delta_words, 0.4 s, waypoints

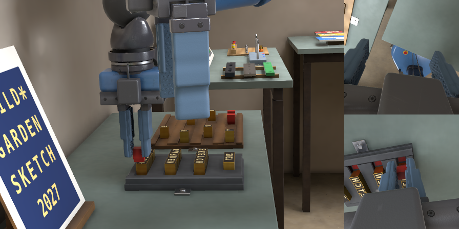R -65 240 848, 0 100 0, -99 0 12, 16. L 5 97 520, 0 100 0, -14 0 99, 94. Base. Camera 1125, -1 22 98, 100 5 0

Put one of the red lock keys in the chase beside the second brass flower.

R right 1 down 16 tipaway 0 close 16 L right 0 B500500500
